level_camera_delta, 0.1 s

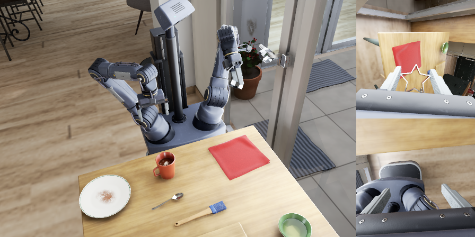R -186 914 1093, 0 100 0, -95 0 -30, 110. L 201 814 1155, 18 72 -67, 14 -69 -71, 61. Camera 1064, -5 65 76, 100 8 0

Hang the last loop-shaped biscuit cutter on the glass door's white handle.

R500500500500500500500 L511486543498480501494
